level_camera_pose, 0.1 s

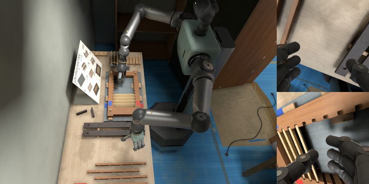R -38 1199 974, -9 88 -47, 16 48 86, 13, tips 0 -16 145, 23 14 147, 0 14 147, -23 14 147. L 80 1153 470, 0 100 1, -42 -1 91, 72, tips 0 46 145, 23 -44 147, 0 -44 146, -23 -44 147. Base. Camera 1289, 7 81 59, 100 -9 0
R491800493491588453516548586013t500500500i500500500m500500500r500500500 L520788368500600501458499591072t500500500i500500500m500500500r500500500 B500500500

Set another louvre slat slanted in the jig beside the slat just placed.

R492798508485592465537539585013i500500499r500499499 L520788368500600501458500591072i500499500r500499500
